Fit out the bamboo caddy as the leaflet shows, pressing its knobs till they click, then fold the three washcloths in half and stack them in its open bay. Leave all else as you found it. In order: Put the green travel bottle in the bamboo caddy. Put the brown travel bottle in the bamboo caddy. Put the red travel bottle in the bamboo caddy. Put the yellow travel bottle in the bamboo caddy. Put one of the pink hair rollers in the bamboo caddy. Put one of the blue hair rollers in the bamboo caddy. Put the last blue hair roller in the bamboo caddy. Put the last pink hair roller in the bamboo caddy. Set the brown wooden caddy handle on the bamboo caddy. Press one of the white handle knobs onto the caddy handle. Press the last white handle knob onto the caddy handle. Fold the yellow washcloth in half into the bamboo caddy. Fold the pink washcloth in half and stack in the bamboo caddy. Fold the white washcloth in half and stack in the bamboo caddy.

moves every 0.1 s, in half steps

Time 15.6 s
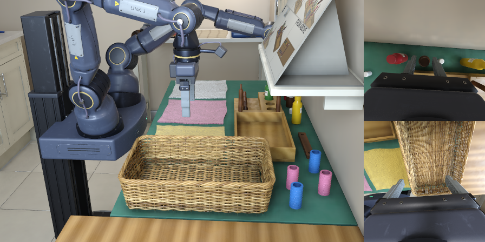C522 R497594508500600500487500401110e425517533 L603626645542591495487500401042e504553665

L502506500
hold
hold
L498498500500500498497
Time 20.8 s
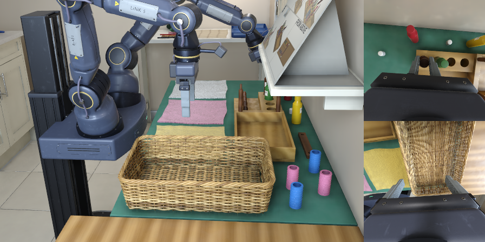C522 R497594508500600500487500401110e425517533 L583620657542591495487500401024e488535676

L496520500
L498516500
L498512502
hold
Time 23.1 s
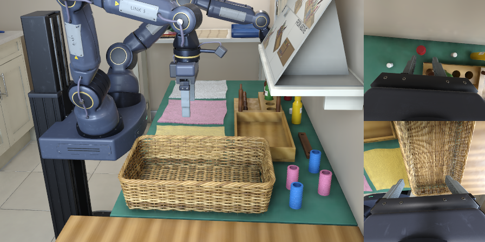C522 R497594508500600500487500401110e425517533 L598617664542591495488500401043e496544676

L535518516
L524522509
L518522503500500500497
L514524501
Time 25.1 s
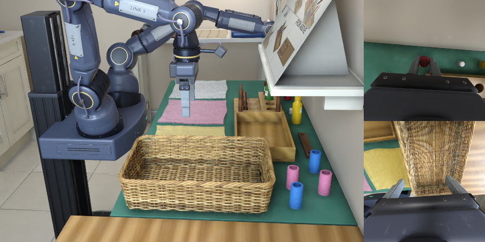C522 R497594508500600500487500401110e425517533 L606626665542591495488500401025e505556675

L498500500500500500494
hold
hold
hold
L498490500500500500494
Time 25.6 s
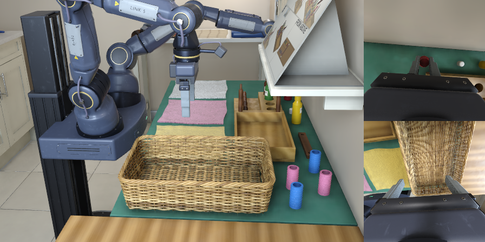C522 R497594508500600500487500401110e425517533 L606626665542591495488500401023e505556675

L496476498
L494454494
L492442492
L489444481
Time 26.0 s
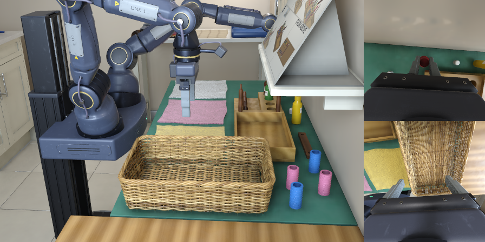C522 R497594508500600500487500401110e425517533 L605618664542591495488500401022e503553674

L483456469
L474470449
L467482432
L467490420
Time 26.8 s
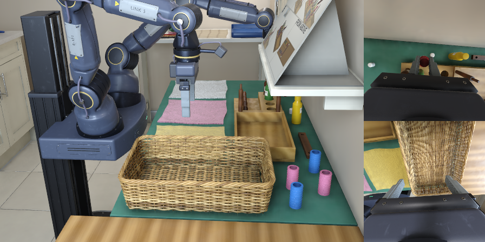C522 R497594508500600500487500401110e425517533 L595612636542591495488500401022e497543661

L478500419
L471500427
L463500438
L454500458
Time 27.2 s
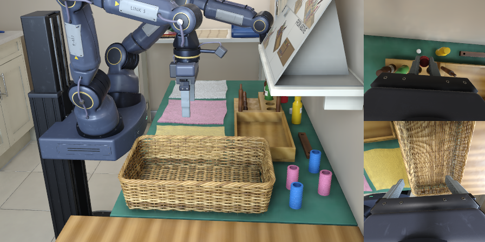C522 R497594508500600500487500401110e425517533 L589612620542591495488500401022e495541655

L445502474
L445506482
L455508484498502502500
L472508491
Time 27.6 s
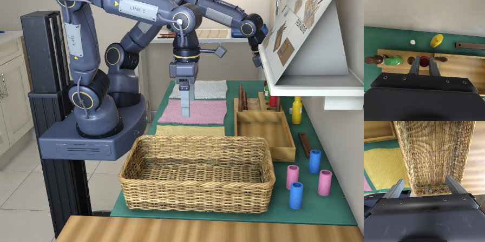C522 R497594508500600500487500401110e425517533 L579613615542591495488500401022e489535654

L486506497
hold
L498500500
L498500502
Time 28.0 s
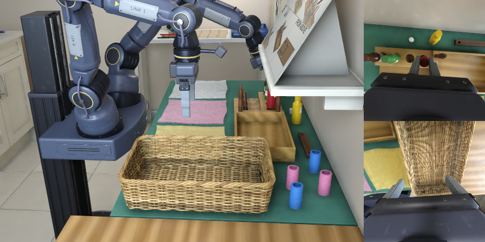C522 R497594508500600500487500401110e425517533 L577615614541591494487499401022e488535654

hold
hold
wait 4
L500500502
L500502502
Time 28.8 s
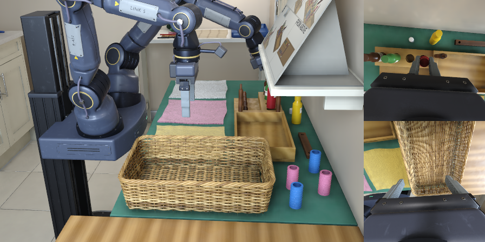C522 R497594508500600500487500401110e425517533 L577615615541591494487499401022e488535654

L500506502
L498508504
L498510504
L498512502
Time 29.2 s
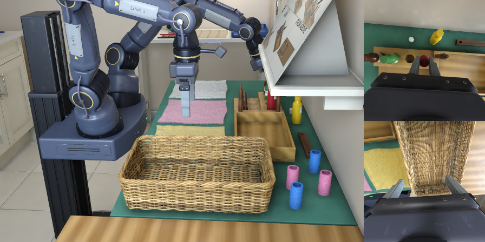C522 R497594508500600500487500401110e425517533 L578617615541591494487499401022e489535654

L498518502
L498520502
L498520502
L498516502
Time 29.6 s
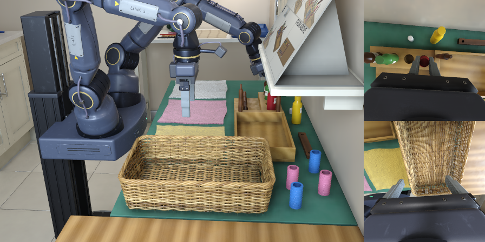C522 R497594508500600500487500401110e425517533 L578621615541591494487499401022e490537653

L498512502
L498506502
hold
hold
L498500502502500500518
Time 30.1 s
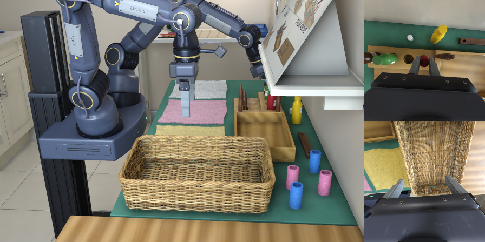C522 R497594508500600500487500401110e425517533 L578623615542591494487499401022e490537653

hold
hold
hold
hold
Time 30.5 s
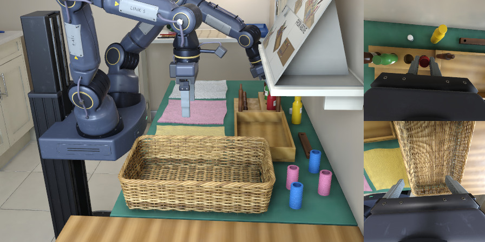C522 R497594508500600500487500401110e425517533 L578623615541591495487500401040e490537652

hold
hold
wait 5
L500498504
hold
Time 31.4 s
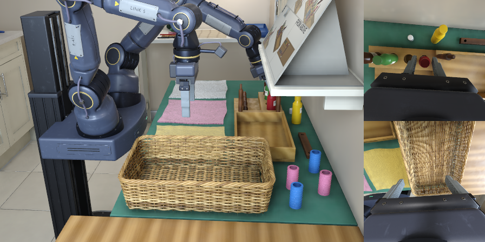C522 R497594508500600500487500401110e425517533 L578623615541591495487500401040e490537652

hold
hold
L498488502
L500476502
L504462502
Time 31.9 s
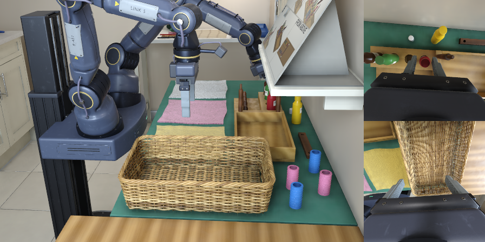C522 R497594508500600500487500401110e425517533 L578621615541591495487500401040e490537653

L510456504
L524460503
L540468500
L554482490
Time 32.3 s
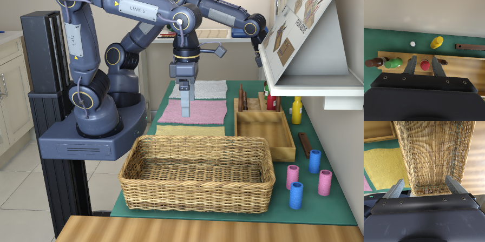C522 R497594508500600500487500401110e425517533 L583613615541591495487500401040e492538653

L561494481
L552510466
L538518454498500498500
L528522455
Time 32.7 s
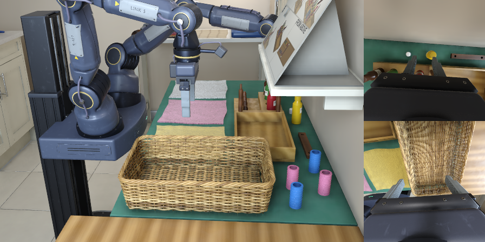C522 R497594508500600500487500401110e425517533 L595614608541591495487500401040e500551645

L517526467
L509528480
L504530490
L502530498
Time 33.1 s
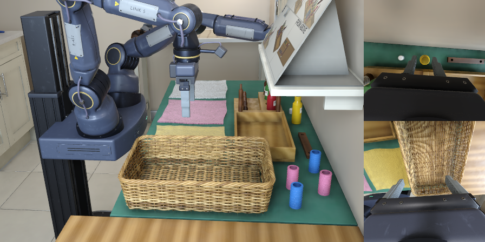C522 R497594508500600500487500401110e425517533 L598620603542591495488500401040e503559641

L502530498
L500524498
L500516500
hold
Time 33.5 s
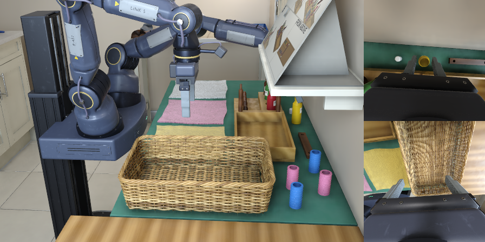C522 R497594508500600500487500401110e425517533 L598626602542591494487500401040e504561640

hold
L498498502
hold
L498498500500498500494
hold
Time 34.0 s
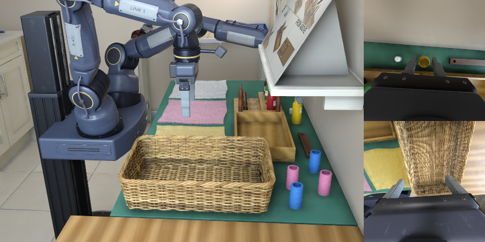C522 R497594508500600500487500401110e425517533 L598626602542591495488500401040e504561640

L498498502500500500500
hold
L498498502500500500494
hold
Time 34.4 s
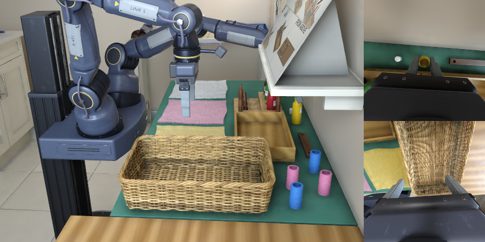C522 R497594508500600500487500401110e425517533 L598626602542591495488500401028e504562639

L498500502500500500494
hold
L498500502500500500494
hold
L498498502500500500494
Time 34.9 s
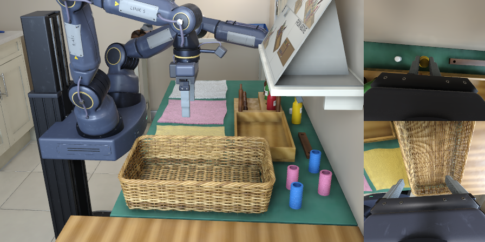C522 R497594508500600500487500401110e425517533 L598626602542591495488500401023e504562639

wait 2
L498486504
L498474504
L498456504
L498446506
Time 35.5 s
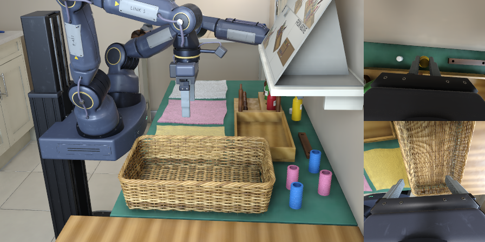C522 R497594508500600500487500401110e425517533 L598622602542591495488500401023e504561640

L495446514
L493454526
L488470544
L483482559
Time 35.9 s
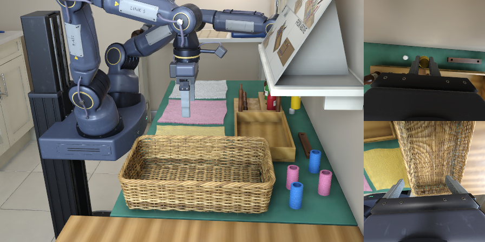C522 R497594508500600500487500401110e425517533 L597612607542591495488500401023e502555643

L477490567
L471496569
L467498567
L463500558
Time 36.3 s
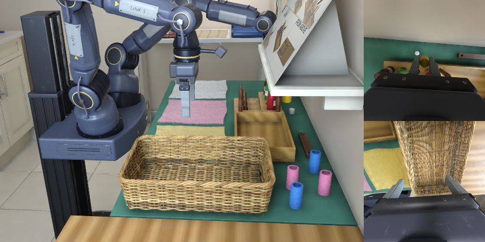C522 R497594508500600500487500401110e425517533 L592611621542591495488500401023e496543654

L456502544
L449504530
L449506516
L456510510
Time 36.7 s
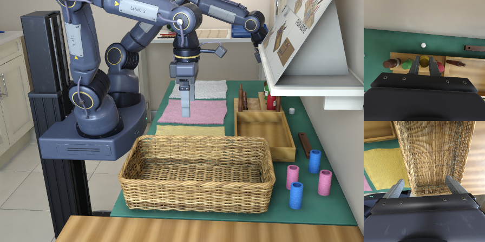C522 R497594508500600500487500401110e425517533 L582613628542591495488500401023e489535660

L472508507
L488506503
L496504502
hold
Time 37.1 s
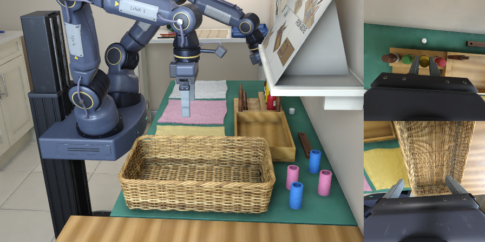C522 R497594508500600500487500401110e425517533 L579615629542591495488500401023e487533661

hold
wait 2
L498500500
hold
L498504500
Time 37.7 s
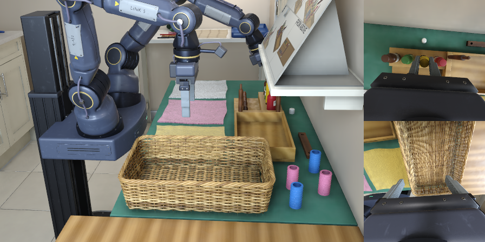C522 R497594508500600500487500401110e425517533 L579615629542591495488500401023e487533661

L498506500
L498510500
L498510502
L498514502
